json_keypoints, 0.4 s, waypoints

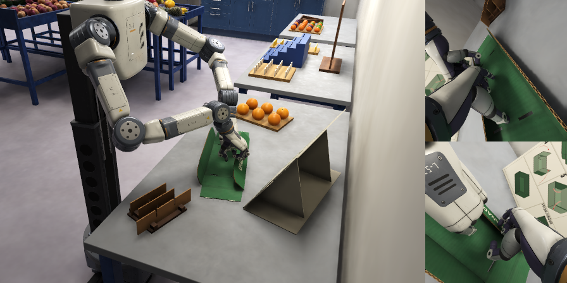R 544 -132 889, -19 -6 -98, 94 28 -20, 25, tips 16 19 106, 16 75 107, 6 44 74, -10 41 66, -21 39 60. L 515 -35 864, 22 0 -98, -5 100 -1, 70, tips 13 12 122, 15 -102 125, 6 -44 74, -10 -40 66, -22 -39 60. Base. Camera 700 -1262 1624, -17 85 -50, 97 22 4
{"right": {"points": [567.1, -124.7, 1006.9, 523.2, -138.3, 893.8, 565.2, -125.6, 884.8], "thumb": [16.2, 19.4, 106.3], "index": [16.3, 74.9, 107.5], "middle": [6.3, 43.5, 74.4], "ring": [-9.8, 40.6, 65.8], "little": [-20.9, 38.9, 59.6]}, "left": {"points": [488.3, -34.3, 980.8, 512.5, 10.3, 863.1, 516.6, -79.7, 864.4], "thumb": [13.4, 12.3, 122.1], "index": [15.2, -101.8, 124.6], "middle": [6.4, -43.9, 74.5], "ring": [-10.0, -39.7, 66.4], "little": [-21.6, -38.8, 59.6]}, "base": [0.0, 0.0, 0.000]}

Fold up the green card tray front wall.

{"right": {"points": [563.2, -125.2, 1001.6, 516.3, -139.5, 889.3, 562.1, -125.6, 879.1], "thumb": [15.1, 14.4, 108.2], "index": [15.3, 78.2, 110.9], "middle": [6.3, 43.6, 74.2], "ring": [-9.8, 40.6, 65.9], "little": [-20.6, 39.0, 59.6]}, "left": {"points": [490.6, -32.2, 967.8, 513.5, 7.2, 850.6, 518.0, -68.1, 850.4], "thumb": [19.1, 8.2, 123.1], "index": [15.8, -91.7, 126.7], "middle": [6.4, -43.9, 74.4], "ring": [-10.5, -39.5, 66.8], "little": [-20.5, -38.4, 59.9]}}
